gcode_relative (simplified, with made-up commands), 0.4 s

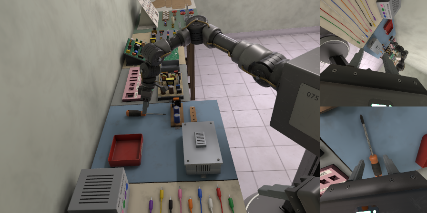R 409 -669 45, 25 -1 -97, 60 79 15, 55. L 520 106 356, 0 -71 -70, 0 -70 71, 55. Camera 781 217 782, -36 -71 -61, -85 52 -10

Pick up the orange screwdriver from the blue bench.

T1 G91 G1 X5.0 Y-1.4 Z-22.5 A0.1 B0.2 C-0.4 S55.0
T2 G91 G1 X0.0 Y-0.1 Z0.0
